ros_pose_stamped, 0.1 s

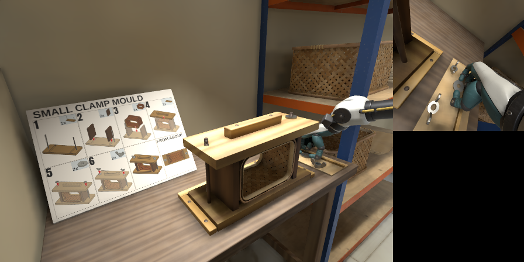R 410 -614 3, 5 9 -99, 87 -50 0, 15, tips 18 25 106, 18 67 108, 7 44 69, -10 40 61, -20 39 55. Base. Camera 415 145 379, 47 -81 -36, -87 -48 -6
pose: {position: {x: 0.4095, y: -0.6137, z: 0.0032}, orientation: {x: -0.864, y: -0.501, z: -0.045, w: 0.027}}
gripper: {position: 0.0154}
thumb: {thumb_x: 0.0176, thumb_y: 0.0251, thumb_z: 0.1064}
index: {index_x: 0.0176, index_y: 0.0672, index_z: 0.1082}
middle: {middle_x: 0.0066, middle_y: 0.0438, middle_z: 0.0692}
ring: {ring_x: -0.0095, ring_y: 0.0402, ring_z: 0.0612}
little: {little_x: -0.0205, little_y: 0.0388, little_z: 0.0551}
base: {forward: 0.0000, left: 0.0000, turn_left: 0.000}

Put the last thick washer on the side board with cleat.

pose: {position: {x: 0.4100, y: -0.6144, z: 0.0183}, orientation: {x: -0.864, y: -0.501, z: -0.044, w: 0.026}}
gripper: {position: 0.0121}
thumb: {thumb_x: 0.0167, thumb_y: 0.0256, thumb_z: 0.1054}
index: {index_x: 0.0178, index_y: 0.0627, index_z: 0.1062}
middle: {middle_x: 0.0066, middle_y: 0.0438, middle_z: 0.0663}
ring: {ring_x: -0.0096, ring_y: 0.0402, ring_z: 0.0596}
little: {little_x: -0.0202, little_y: 0.0393, little_z: 0.0539}
base: {forward: 0.0001, left: 0.0000, turn_left: 0.000}
